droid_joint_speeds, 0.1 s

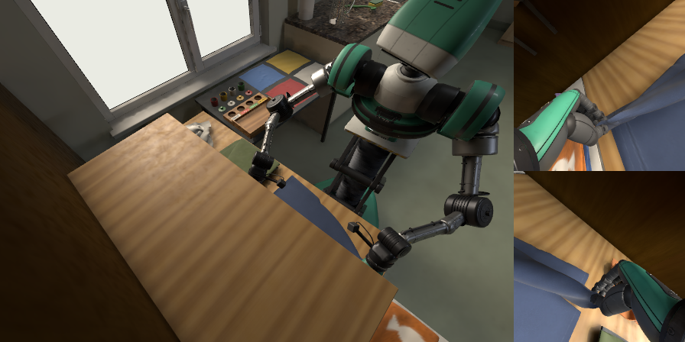R joints 51 40 -45 87 36 -68 36, 614 -232 116, 1 1 -100, 100 -4 1, 0, tips 17 36 124, 22 50 126, 5 46 125, -13 47 121, -28 49 109. L joints 47 31 -37 88 30 -73 29, 612 190 122, 1 -1 -100, -100 4 -1, 0, tips 16 -33 124, 22 -50 125, 4 -47 125, -12 -47 122, -28 -49 110. Torso joints 262. Base. Camera 876 94 949, -41 -41 -81, -65 76 -6

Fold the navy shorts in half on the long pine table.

[-0.14, 0.24, 0.07, 0.49, -0.02, -0.11, 0.19, 1.00, 0.000, 0.000, 0.000, 0.000, 0.000, 0.000, 0.000, 0.000, 0.000, 0.000, 0.000, 0.000, 0.000, 0.000, 0.000, -0.16, 0.19, 0.07, 0.49, -0.02, -0.14, 0.16, 1.00, 0.000, 0.000, 0.000, 0.000, 0.000, 0.000, 0.000, 0.000, 0.000, 0.000, 0.000, 0.000, 0.000, 0.000, 0.000, 0.000, 0.005, 0.000, 0.00]
